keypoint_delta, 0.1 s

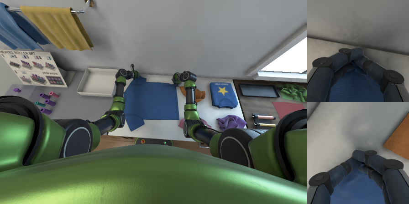R 200 785 532, 1 98 21, 73 13 -67, 0, tips 0 -5 145, 12 1 145, -12 5 148. L -158 783 637, 4 77 64, 100 -5 1, 0, tips 0 2 146, 12 -1 145, -12 -9 148. Base. Head 3 66. Camera 1600, 0 91 41, 100 0 0

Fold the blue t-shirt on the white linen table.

R500498497500498504500498505t500526484i500485491m500476487 L500491499500500501500500501t500474484i500516491m500525488 B500500500
